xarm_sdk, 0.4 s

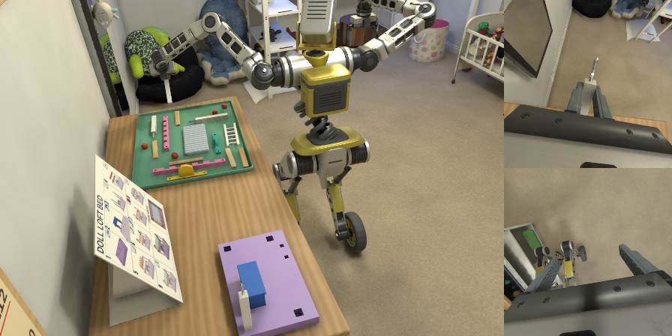R 320 -338 220, 0 0 -100, 0 -100 0, 110. L 454 610 147, 71 -3 -71, -4 -100 0, 19. Base. Camera -1417 556 913, 79 -14 -60, -23 -97 -8
right.set_servo_cartesian([320.3, -338.5, 220.4, 180.0, 0.0, -0.1])
right.set_gripper_position(850)
left.set_servo_cartesian([454.5, 610.3, 147.4, -179.9, -45.1, -2.3])
left.set_gripper_position(145)
base.move(0.0, 0.0, 0.0)

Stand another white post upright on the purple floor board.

right.set_servo_cartesian([320.3, -338.3, 220.5, 180.0, 0.0, -0.1])
left.set_servo_cartesian([460.7, 603.2, 114.2, -179.9, -48.3, -2.4])
left.set_gripper_position(0)
base.move(-0.1, 0.0, 0.0)
